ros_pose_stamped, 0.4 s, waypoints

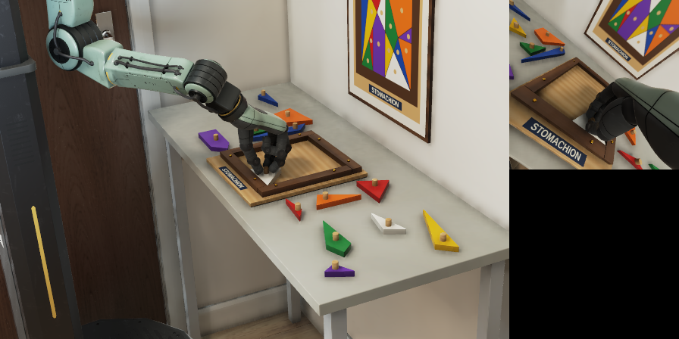R 363 -244 44, 2 0 -100, 100 -2 2, 8, tips 19 42 149, 31 68 150, 9 72 150, -13 51 68. Base. Camera -394 -1739 834, 40 81 -43, 88 -47 -6
pose: {position: {x: 0.3635, y: -0.2442, z: 0.0440}, orientation: {x: 0.713, y: 0.701, z: 0.008, w: 0.007}}
gripper: {position: 0.0083}
thumb: {thumb_x: 0.0194, thumb_y: 0.0425, thumb_z: 0.1488}
index: {index_x: 0.0308, index_y: 0.0678, index_z: 0.1497}
middle: {middle_x: 0.0086, middle_y: 0.0719, middle_z: 0.1500}
ring: {ring_x: -0.0133, ring_y: 0.0515, ring_z: 0.0683}
base: {forward: 0.0000, left: 0.0000, turn_left: 0.000}

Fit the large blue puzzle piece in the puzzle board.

pose: {position: {x: 0.3668, y: -0.2404, z: 0.0652}, orientation: {x: 0.713, y: 0.702, z: 0.008, w: 0.007}}
gripper: {position: 0.0227}
thumb: {thumb_x: 0.0195, thumb_y: 0.0358, thumb_z: 0.1484}
index: {index_x: 0.0308, index_y: 0.0775, index_z: 0.1498}
middle: {middle_x: 0.0086, middle_y: 0.0773, middle_z: 0.1498}
ring: {ring_x: -0.0133, ring_y: 0.0485, ring_z: 0.0781}
